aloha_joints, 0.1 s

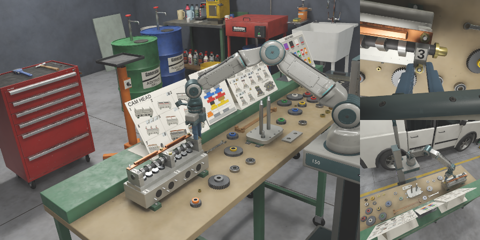R joints 71 48 25 73 -21 64 -149, 394 -523 181, -1 0 -100, -97 -25 1, 20. Torso joints 570. Base. Camera 1462 513 906, -63 -67 -40, -70 71 -9
[1.247, 0.832, 0.433, 1.282, -0.360, 1.111, -2.605, 0.18, 0.570, 0.000, 0.000, 0.000]

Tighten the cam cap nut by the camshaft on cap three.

[1.247, 0.832, 0.433, 1.281, -0.360, 1.111, -2.607, 0.00, 0.570, 0.000, 0.000, 0.000]
